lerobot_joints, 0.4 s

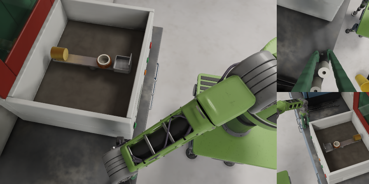R joints 54 72 51 0 57 102, 514 -607 35, 0 0 -100, -41 91 0, 34. Torso joints 153. Camera 576 -552 939, -43 -7 -90, -18 98 1
{"j1.pos": 53.8, "j2.pos": 71.7, "j3.pos": 51.4, "j4.pos": 0.1, "j5.pos": 56.7, "j6.pos": 102.0, "grip.pos": 24, "t1.pos": 153.4}

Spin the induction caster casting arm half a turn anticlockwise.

{"j1.pos": 53.8, "j2.pos": 72.2, "j3.pos": 51.0, "j4.pos": 0.1, "j5.pos": 56.6, "j6.pos": 102.0, "grip.pos": 24, "t1.pos": 153.4}
